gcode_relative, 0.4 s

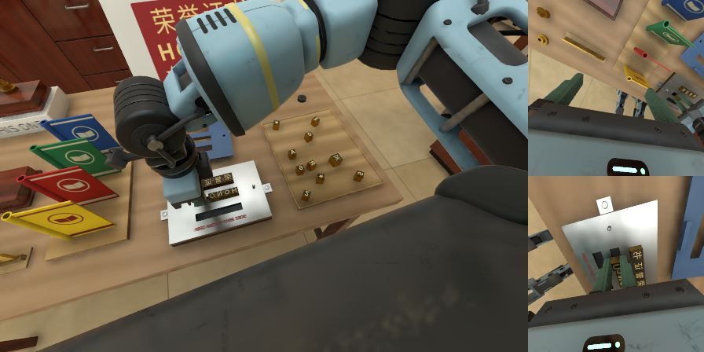R 420 38 52, 1 0 -100, 100 -7 1, 15. L 450 350 233, 0 0 -100, 20 -98 0, 110. Base. Head -20 58. Camera 200 -24 427, 49 -18 -85, -35 -94 0

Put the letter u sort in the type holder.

T1 G91 G1 X-0.1 Y0.4 Z-1.8 A0.0 B0.0 C0.0 S10.4
